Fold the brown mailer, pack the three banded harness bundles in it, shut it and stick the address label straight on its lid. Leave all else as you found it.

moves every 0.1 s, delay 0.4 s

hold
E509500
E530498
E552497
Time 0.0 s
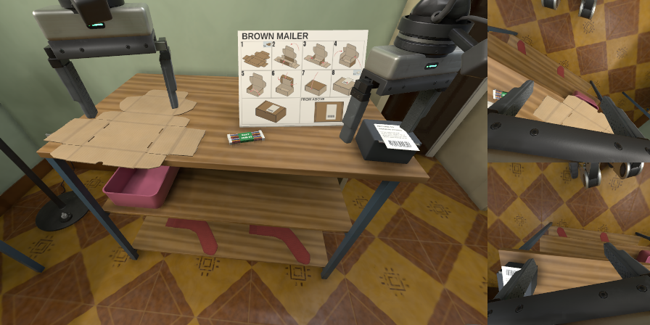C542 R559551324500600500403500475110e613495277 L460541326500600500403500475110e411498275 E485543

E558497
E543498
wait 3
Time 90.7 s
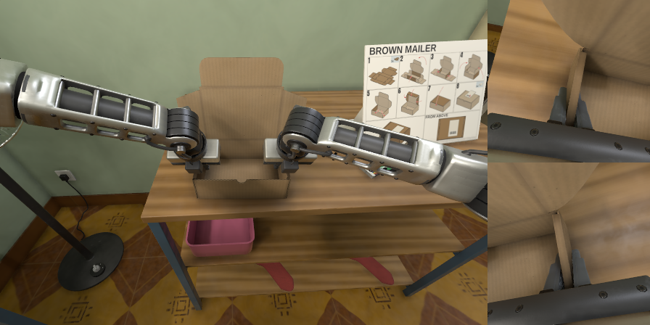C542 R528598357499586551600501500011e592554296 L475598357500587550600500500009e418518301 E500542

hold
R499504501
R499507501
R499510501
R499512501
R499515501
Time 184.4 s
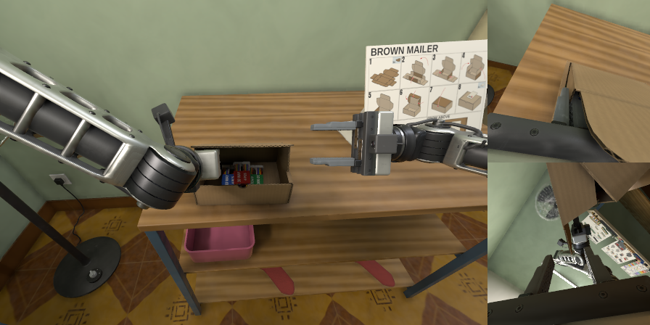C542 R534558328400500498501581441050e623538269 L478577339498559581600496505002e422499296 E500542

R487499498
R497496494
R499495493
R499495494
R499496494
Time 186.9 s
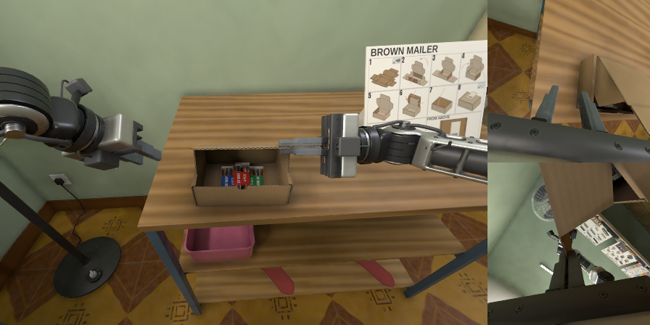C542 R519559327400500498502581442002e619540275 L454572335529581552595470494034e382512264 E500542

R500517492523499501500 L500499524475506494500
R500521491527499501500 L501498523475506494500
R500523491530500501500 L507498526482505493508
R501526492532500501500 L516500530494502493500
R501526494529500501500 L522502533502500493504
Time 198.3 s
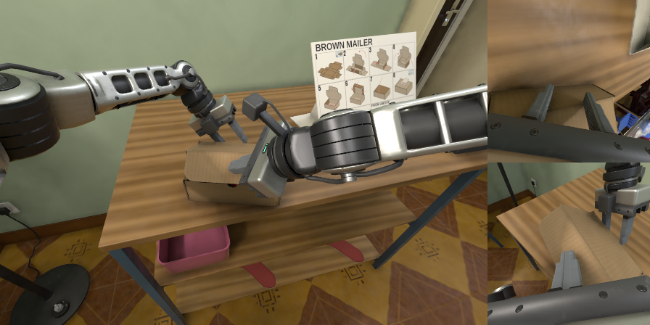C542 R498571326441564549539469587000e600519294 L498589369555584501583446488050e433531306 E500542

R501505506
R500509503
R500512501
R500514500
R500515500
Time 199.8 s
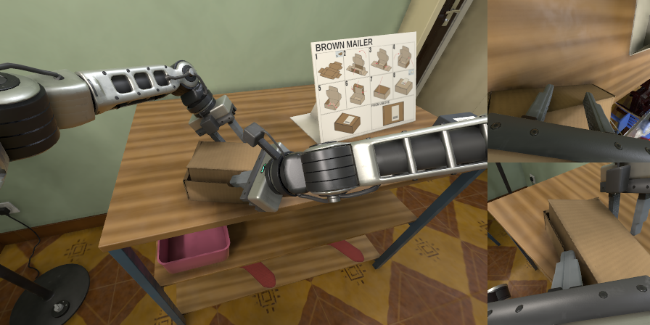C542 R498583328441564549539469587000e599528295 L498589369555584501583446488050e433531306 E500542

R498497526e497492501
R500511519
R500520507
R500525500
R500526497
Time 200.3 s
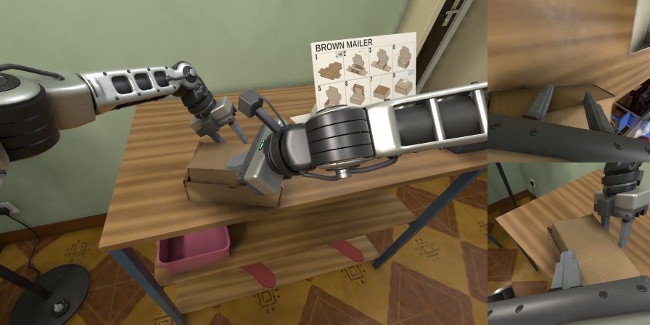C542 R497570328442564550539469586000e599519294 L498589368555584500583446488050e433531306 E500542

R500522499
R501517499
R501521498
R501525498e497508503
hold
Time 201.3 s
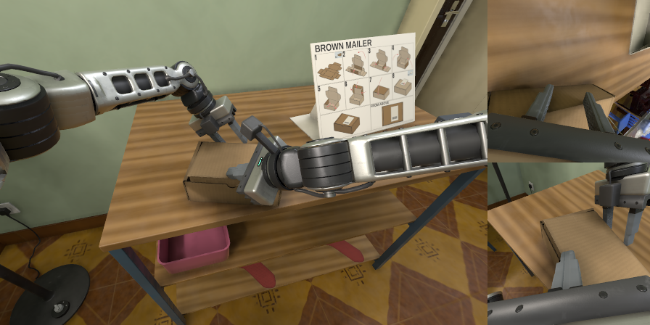C542 R496580331439560553540465585000e599528296 L498589369555584501583446488050e433531307 E500542

R503498500
R503493495498500498500
R501490488
R500493481
R500499479e502499499
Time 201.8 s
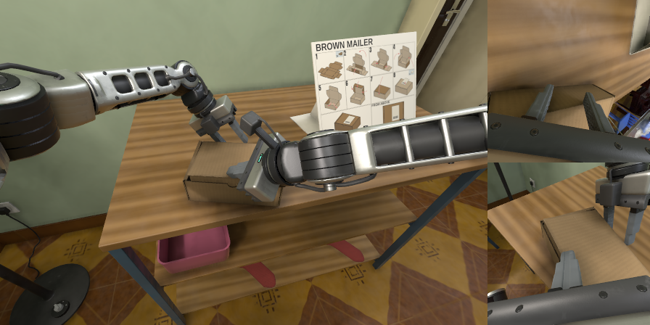C542 R496579331440563550539468586000e598526296 L498589368555584501583446488050e433531306 E500542

R500502486
R500501495
hold
hold
R499510501506500499500
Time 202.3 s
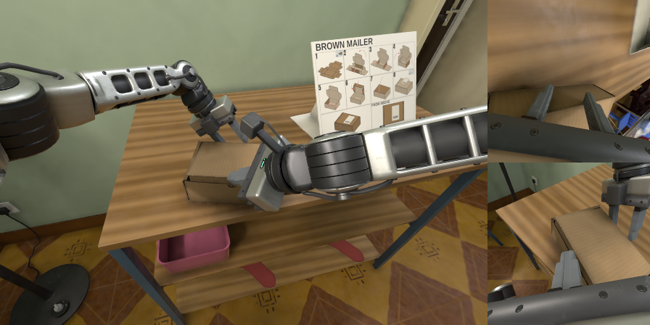C542 R497576323441564549538468587000e599523295 L498589368555584500583446488050e433531306 E500542

R497519501511500499500
R497520501511500500500
R498517503509500500500
R499512506506500499500
R499506509
R500502508e499496501
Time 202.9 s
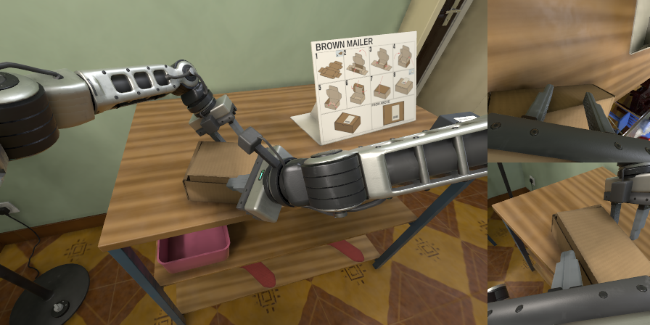C542 R496580323442561554538461584000e598529296 L498589368555584500583446488050e433531306 E500542

R501501507
R500500506
R501500506
R501498506500500500500
R501496505
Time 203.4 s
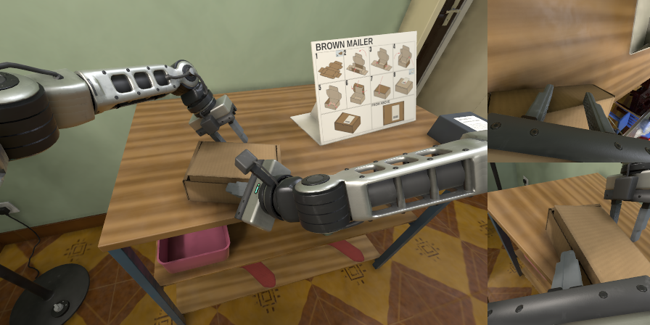C542 R496586326442556560537453580000e597535297 L498589368555584500583446488050e433531306 E500542

R501495504
R501494503
R501494503
R501494503
R501495498
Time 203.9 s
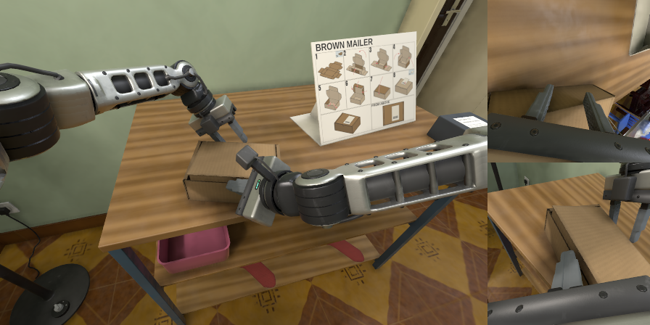C542 R496586328442556559537454581000e597534297 L498589369555584501583446488050e433531306 E500542

R502496492
R502497487
R502497487
R501498492
hold
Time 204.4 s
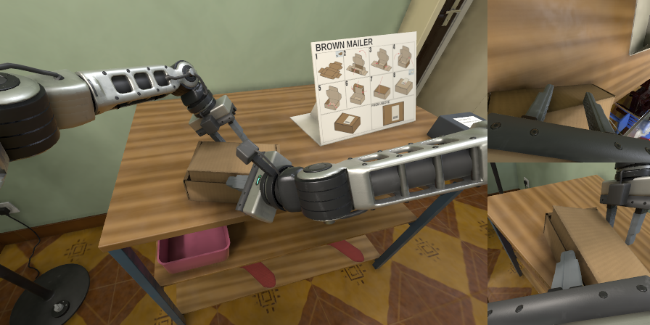C542 R496583327442556559537454580000e598533296 L498589368555584501583446488050e433531306 E500542

hold
hold
R512497499496498497500e510482493 L497489507500499500500e500501500
R524493497491495495510e520465484 L492478513500498500500e507490500
R528490497490495494507 L477479511500498500500
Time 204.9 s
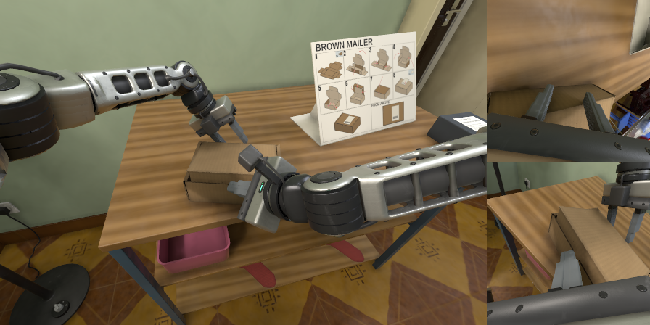C542 R497581323442556559537453580000e599533296 L498589368555584501583446488050e433531306 E500542

R528491497490495494500 L462485506
R527492497489494494500 L453489503
R528492499490495494509 L454489502501501500500
R527496503492496494500 L462493498504506501500
R524501507495496494510 L470498494509512503500
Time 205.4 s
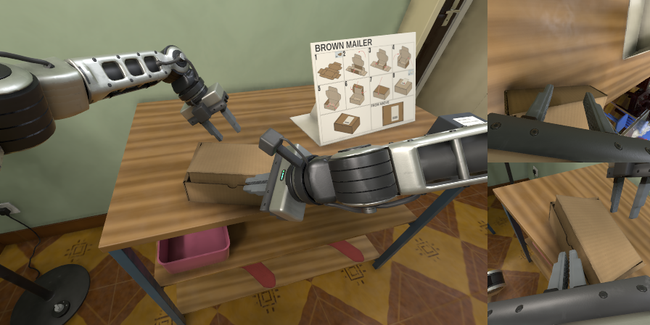C542 R507579322443566549529461587004e605522290 L491582372554584502584446490050e433528306 E500542

R523505510496496495500 L479502493515519504500
R523508511497497495500 L486504492519525505500
R522510515499497495500e507511496 L490506491521528506500
R521513517500497495512e506517499 L491506490522528506500
R518514518501498495500e504515501 L492506489522528506500
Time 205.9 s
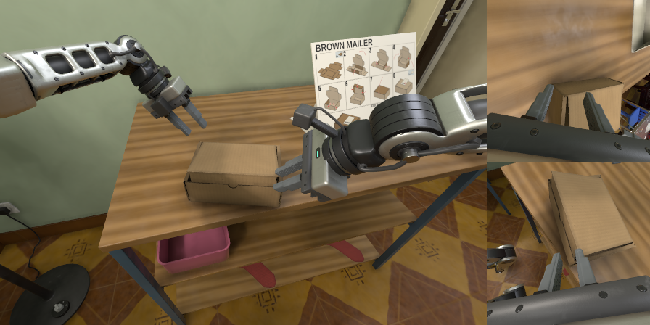C542 R521577323447578533517472594023e612509279 L470578371553585504582450474050e419526302 E500542

R516514518502498496511e500509503 L492506488521528506500
R513514517504498496500 L491507488521528505500
R509515517505498496500 L492507489521528505500
R502515517509499497500e497510507 L493507489521528506500
R497514516513500498506e499515506 L494507488521528506500
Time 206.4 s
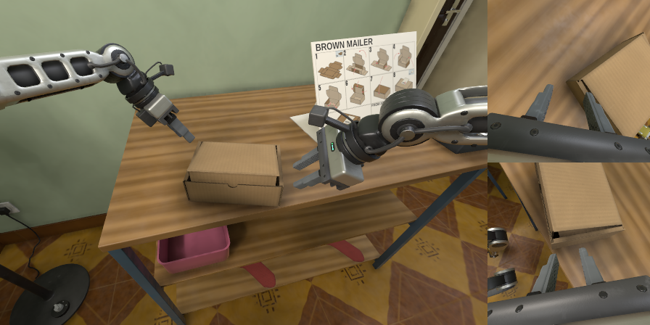C542 R532583332453583530510471595045e616515277 L465581366547587513557481420050e407526296 E500542

R493511512513500499500 L496508487521525505500
R492508510511500500500 L499510486521521504500
R491507509508500500500 L504514483519512502500e483505482
R492506506506500500500 L509517480517503500500
R493503504504500500500 L513515482514500499500
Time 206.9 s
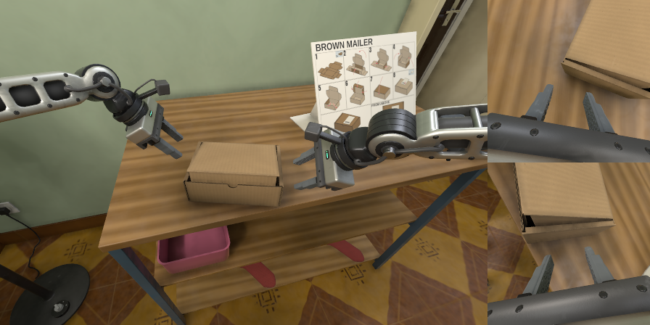C542 R535591341456580542506456590052e615520280 L461585359547585523508522403050e396529288 E500542

R493500501 L514511485510500499500
R494500501 L513506492505500499500
R495501500 L511502497
R497500500 L509501499
R497500500 L506500499
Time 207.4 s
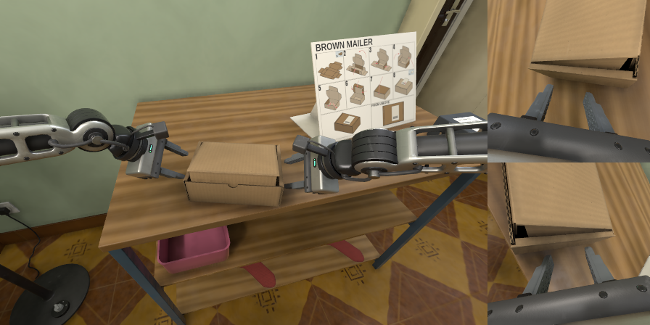C542 R530594344456574551506446584052e613525284 L464592351550576541494551414050e388532279 E500542

hold
L503499500
hold
hold
hold
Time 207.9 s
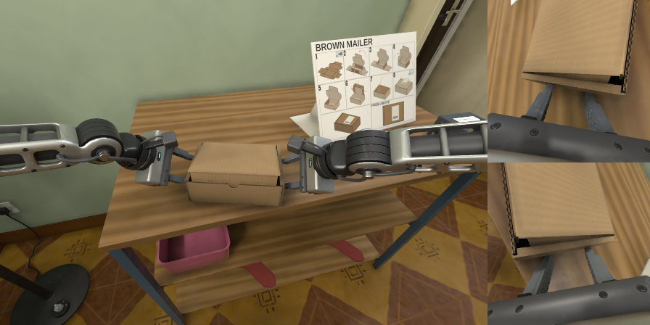C542 R528594344457574551506446584052e611526285 L469594349550574545494555416050e389533279 E500542

R496499500 L505500499
L507499499
R495497501498499501500 L508497499498500499500
R495494501496498501500 L507494499496500499500
R494491502492497502500e490481506 L506492499492499499500
R495489502488498502500 L506490500487499499500
R495488503485498502500 L506488500484500499500
R495488503483498502500 L506488500482500500500
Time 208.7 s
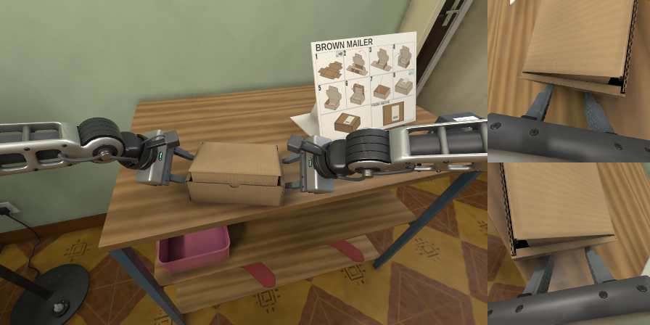C542 R529594345458575551506446584052e611525285 L470594349549575545494554416050e389533280 E500542

R495488503482498503500e494498505 L505488500482499500500e515491515
R495489503481498503500 L506489500482499499500e516493515
R495490503481498502500 L505490500481499499500e517496515
R495491502482499502500 L505491500481499498500
R495491502482499502500 L505491500481499498500
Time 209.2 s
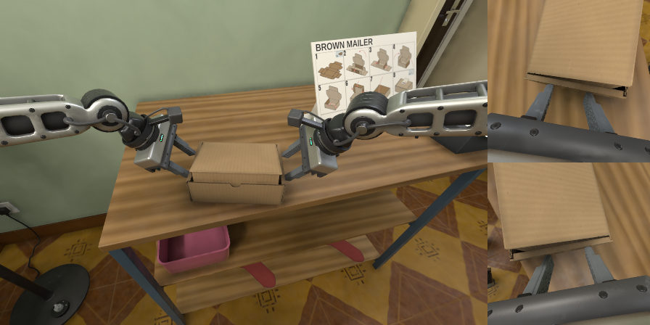C542 R529589346457584533504465594052e607517288 L470589349547583529496535406050e393529285 E500542

R499493503481499501500 L501492500482499500500
R500494503482499501500 L500494501483499500500
R500495503484499500500 L500495501484498500500
R500497503485499500500 L501496500485498500500
R499497502487499500500 L500497500486499500500
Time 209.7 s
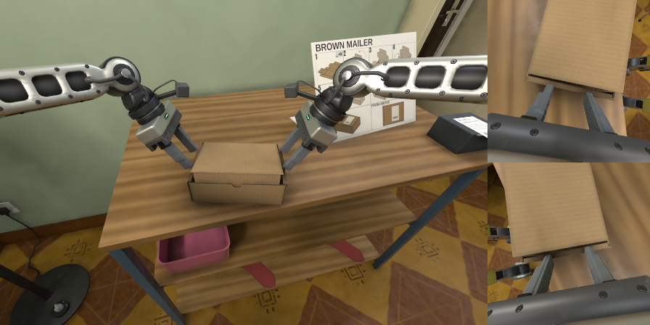C542 R528584348454589499502503600052e599520295 L471584349547588497498497400050e403527293 E500542

R499498502489499500500 L500498500488499500500
R500498503491499500500 L500499500491499500500
R500500502494499500500 L500500500494499500500
R500500502497498500500 L500500500497499500500
R500500502 L500500500499499500500
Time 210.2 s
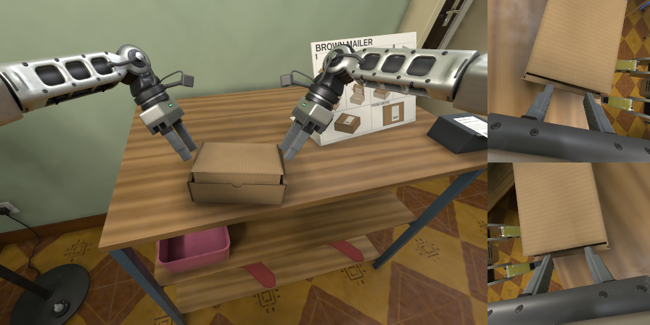C542 R528581349453584471500533595052e586524302 L471581349547584471500468405050e414529300 E500542

R500500502500499500500 L500500500500499500500
R500500502503499500500 L500500500503498500500
R500501502506499500500 L500501500506498500500
R501501502511499500500 L500502499511499501500
R501503502514499500500 L500502499514499501500
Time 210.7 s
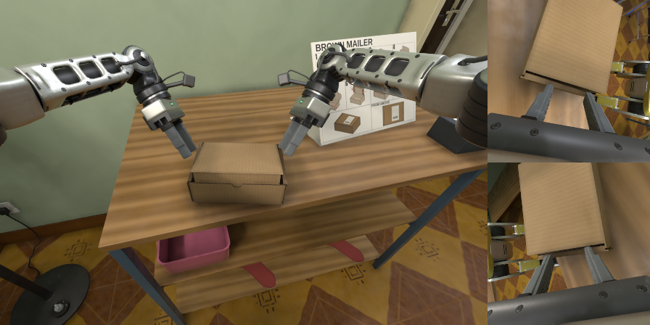C542 R528581351454580462497542591052e578527305 L471581349548580464502458409050e418530302 E500542

R500504501517499501500 L500503499517499501500
R500504501518499501500 L500505499518499501500e476492484
R501505502518499501500 L500505499518499501500
R500506502518499501500e521494488 L500505499518499501500
R500507501518499502500e519493488 L500507499518499501500
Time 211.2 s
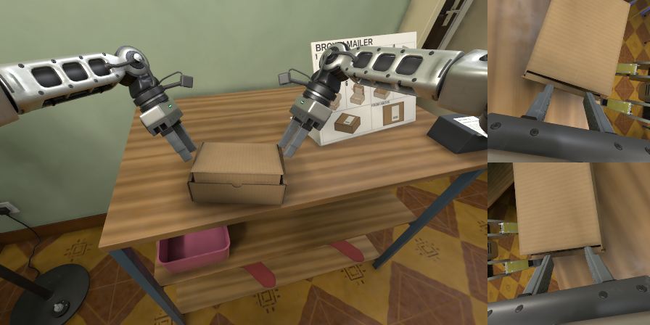C542 R528581351455584471496531595052e585525302 L471581349548584475505469405050e410528298 E500542

R500507501518498502500e518496488 L500508499518498501500
R500509501518498501500e517502489 L500509499518499501500
R500513502517499501500e515503490 L499516499517499502500
R501519502516500501500e512501491 L499522499516500503503
R502525502515500500500e509502493 L499528500514500504500
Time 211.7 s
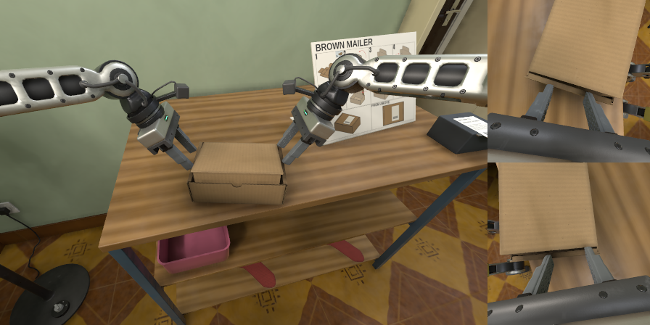C542 R528584352453588503493493600052e597521296 L471584348546588509507507400050e399525290 E500542

R502530502513499499500 L499533500511500504500
R501534503511500498500 L499538501509500505500
R502539504508500496500 L499542502507500506500
R500506507498500500500 L500506507498500500500
R500507508496500500500 L500507508496500500500
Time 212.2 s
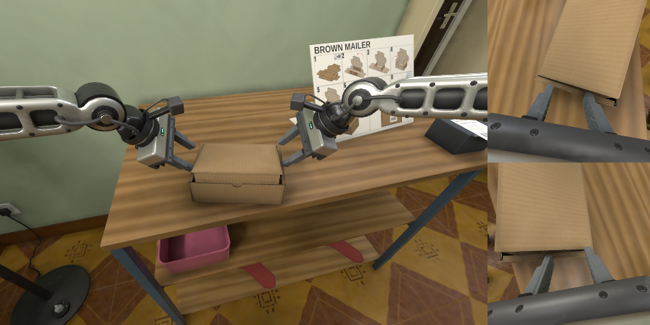C541 R527583354448580531494460592050e606520291 L472583349546579540510541409049e392525285 E500542

R499507505 L501508505501500502496
hold
hold
R507506500 L493505502
R514504499500501498500 L487504501
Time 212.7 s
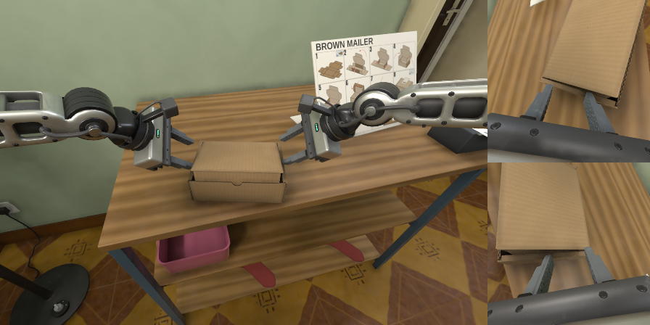C542 R528581353444574537495453588051e609519286 L472580348548574547511548413051e389524279 E500542

R516507496501502498500 L484506501501501501500
R512506494504503498500 L487505501504503501500
R509513489506505498500e509501491 L492513500506505502500
R505517486507506498494e511511491 L497520499507507502500
R503519486507505499500 L499523499507508502500
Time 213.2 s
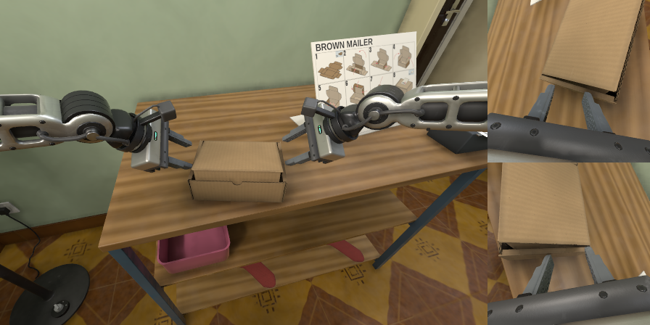C542 R530583352446575539495451587052e611519284 L469581348547575548510549413046e388525278 E500542

R501519490507504499492 L500522499506506501492
R498519495504503499500 L503520499504503501500
R495518498 L505518500
R496512500501500500500 L504511500
hold
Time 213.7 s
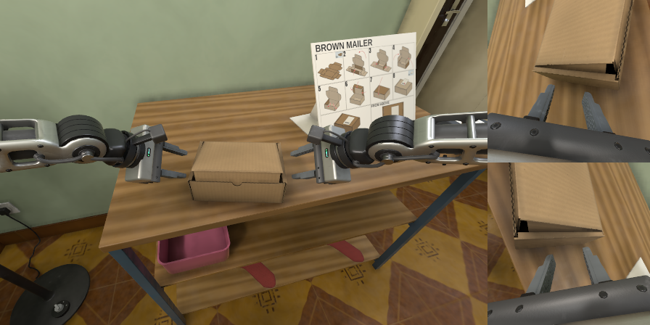C542 R534590346452571551501442581046e616524280 L466590348550571550499558419046e386529275 E500542

hold
hold
hold
hold
R496499501500500501500 L505499501500500499500
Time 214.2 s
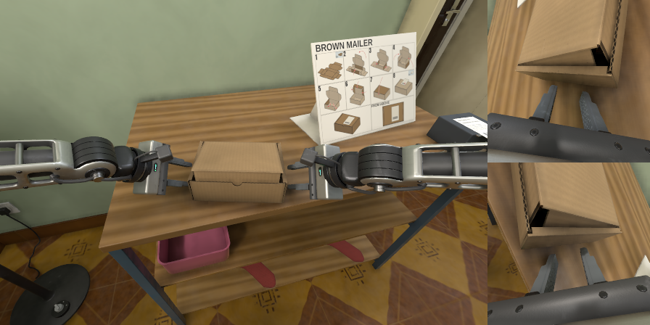C542 R533597345453569555502439579038e616531280 L467597347551569551497561421038e387533277 E500542

R492497503 L509498502
R491498503500500501500 L509498502500500499500
R493499501 L506499501
R495500500 L506500500
R494500500 L506500499
R492500500e495497505 L508499499
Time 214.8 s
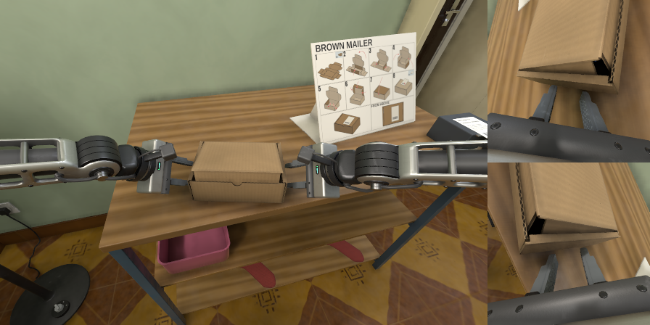C542 R531596346453569555503438579038e615531281 L470596348552569551497561421038e387533278 E500542

R491499499e496499505 L509499499
R490498498e496500504 L510499499
Re498502503
L510498498
hold
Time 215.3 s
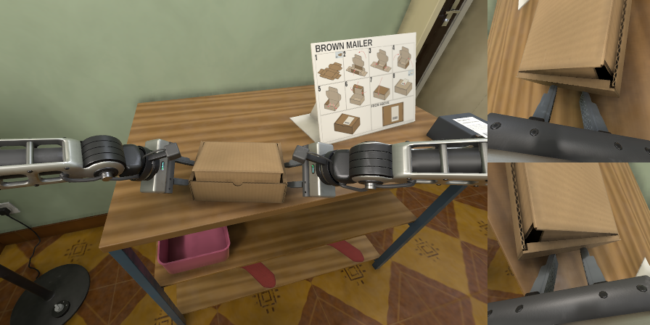C542 R530597346454569556503439579038e614531283 L471596348550569552498561421038e388534279 E500542

hold
R491497499498498503500 L510497499499502497500
R491495500496498503500 L510495499496502497500
R491494500493498503500e495495504 L510494500494502498500e507486509
R491492501491498503500e489480509 L510492501492502498500
R491491502490498503500 L510490502490502498500
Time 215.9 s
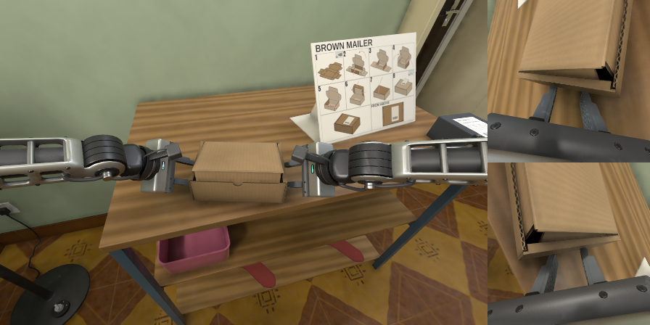C542 R530596346455570556503439579038e613531283 L471596348549570552497561421038e389534279 E500542

R491489504490498502500 L509490503489501498500
R492491503490499502500 L509491503490501498500
R491492503491499503500e490491507 L509492502491501497500
R491493502493498503500 L509494501492501497500
R491495502495498503500 L510495501495501498500
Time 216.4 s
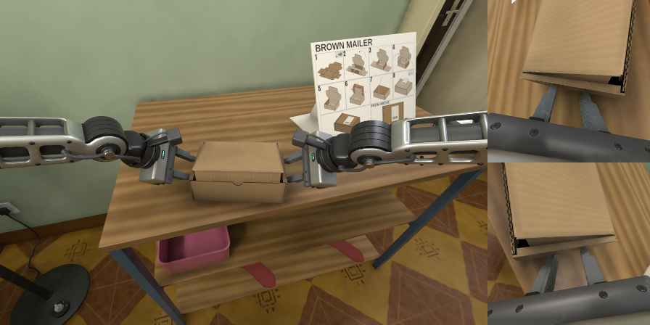C542 R530593347454576546504450587038e610522286 L471593349549576543497550414038e391528282 E500542

L510497500497502498500
R491498499
hold
hold
R491499499 L509499498501501498500
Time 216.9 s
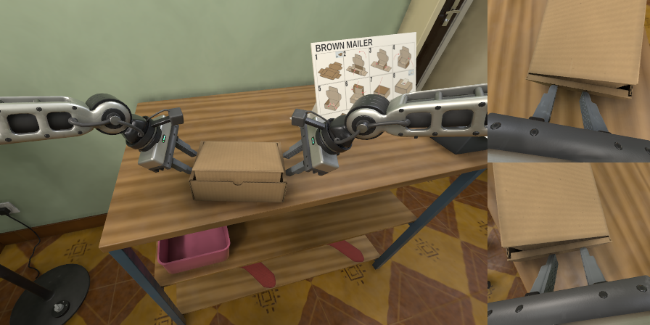C542 R530590349453582533503464593038e607518288 L471590351549582531497537407038e394526285 E500542

R491500499503499502500 L509501497503501498500
R491502497505499502500 L509502497505501497500
R491503496506499502500 L509503496506501497500
R491502496507499502500 L509503496506501497500
R491502497506499503500e503506499 L509503496506501497500e499499499
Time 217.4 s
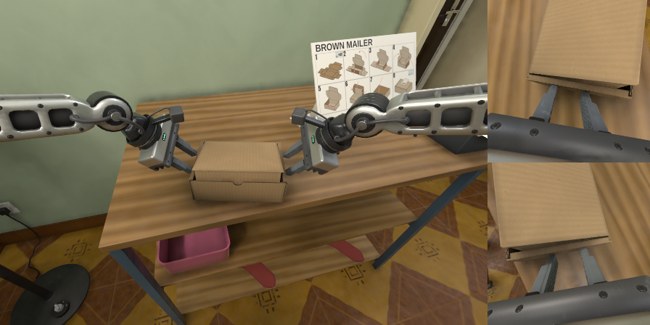C542 R530590349453582533503465594038e607518288 L471590351549582530497536407038e394526286 E500542

R491502497506498503500e504511499 L509503496506501498500
R491503497506498502500e504511499 L510503496506501498500
R491503496506499502500e502510500 L509503496506502497500
R490502496506499503500 L509503496506502497500
R490501497505498503500 L509502497505502497500
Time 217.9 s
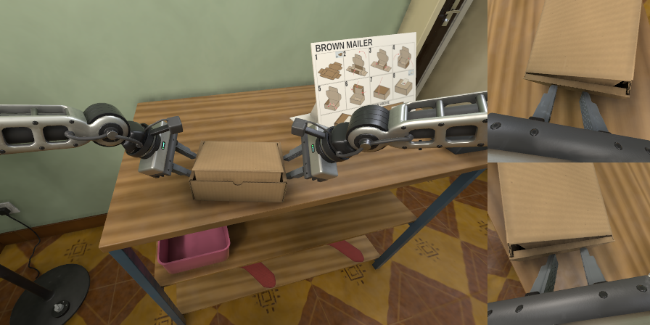C542 R530592348454579540503456590038e608518287 L471592350550579537497544410038e392526284 E500542

L510500497
hold
R500500500500500500500 L500500500500500500500
hold
hold
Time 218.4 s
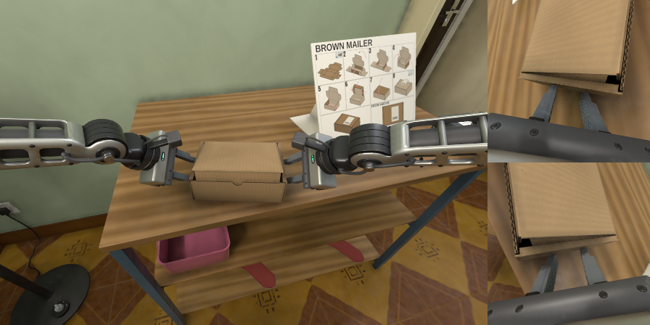C542 R530595347454574549503447585038e611524285 L471594349550574546497554416038e391528282 E500542

hold
hold
hold
R500500499 L500500499
R501501494 L499501494
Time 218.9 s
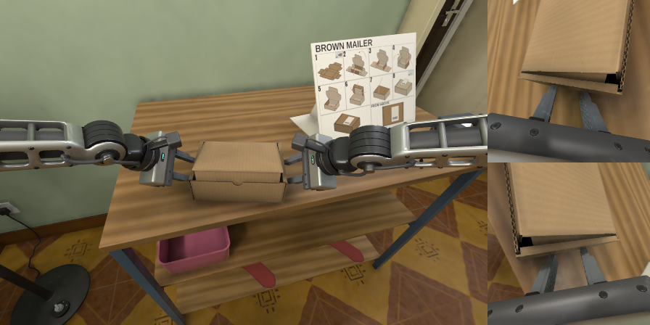C542 R530595347455574549503446584038e611524285 L470594349549574546497554416038e391528282 E500542

R503502489501499501500 L498503488
R503503484 L497503484501501499500
R501504483501499501493 L499503483501501498493
R499503485502499501500 L501503485
R497503488501499501495 L503503488501501499495
R495502494 L505501493
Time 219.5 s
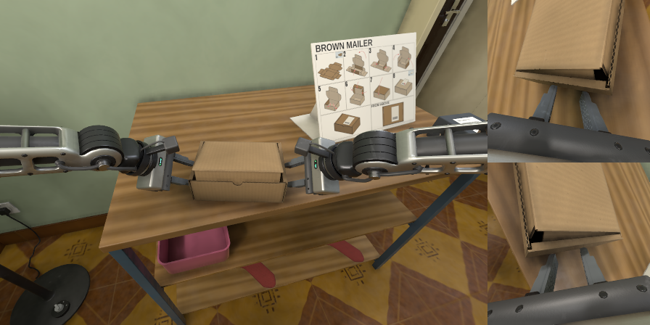C542 R531595343453573549503446584038e613525284 L470595346550573546497555416038e389528280 E500542

R493501498 L507500497500500500500
R491499500 L509500499
R488498499 L512499499
R485498499 L515498498
R482498498501497503497 L518498498500502498497
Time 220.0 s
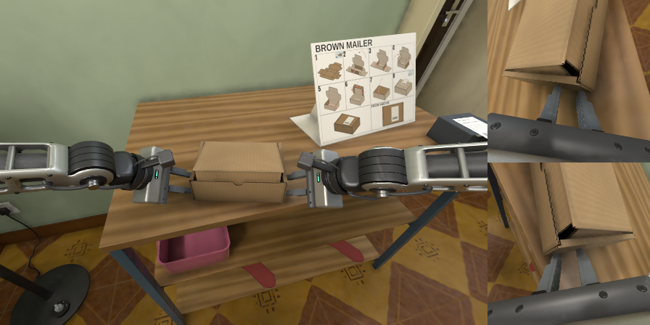C542 R530597337452572550503444583026e616529280 L470596340552571547497556417026e386531276 E500542

L519498497
R482497497
hold
hold
hold
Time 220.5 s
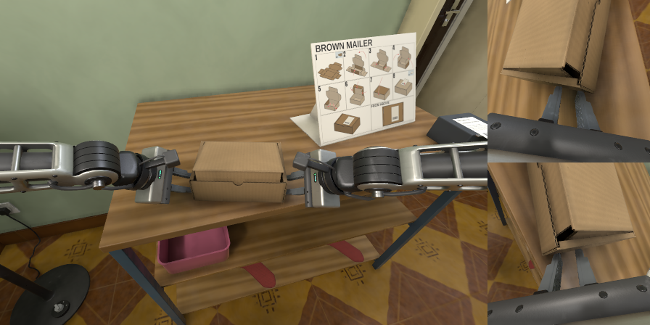C542 R530597338456574551503444583023e615530282 L471597340547574548498555417023e387532277 E500542

R482496497500496505500
hold
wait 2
R482495498498496505500 L519495497498504495500
R482493498496496505500e491490509 L519493498496504495500e509492510
R482491499495496505500 L519491499495504495500e508488510
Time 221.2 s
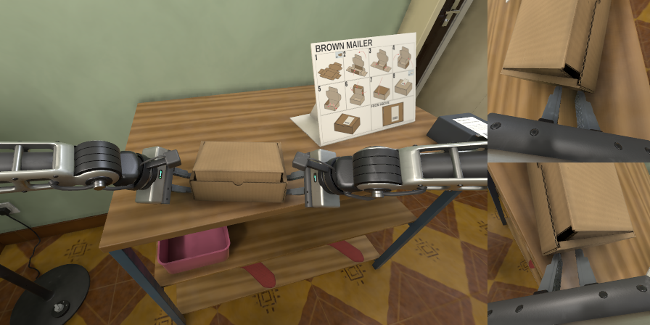C542 R530597338456574551503444583023e615530282 L471597340547574548497556417023e387532278 E500542

R482490500494496505500 L519489499494504495500
R482488501493497505500 L518488500493503495500
R482487501492497505500e490489508 L519489500492503495500
R483488502493497505500e492495507 L519489500492503495500e511492511
R483489502494497506500e494500506 L519489500493503495500
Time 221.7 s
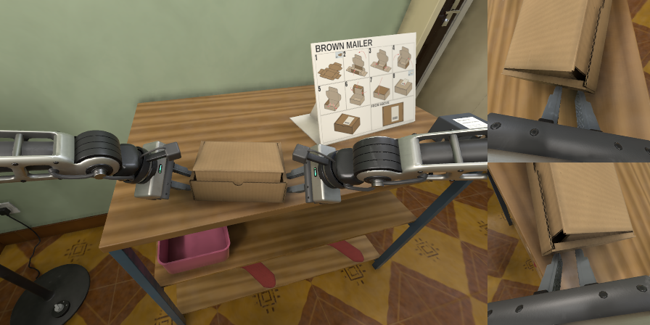C542 R530596338456577546503450587023e613525283 L471596340547577543497550413023e388529279 E500542

R482491500496497506500 L519492500495503495500
R482494500497497505500 L518494499497503495500
R482495499499497505500
hold
R482496499
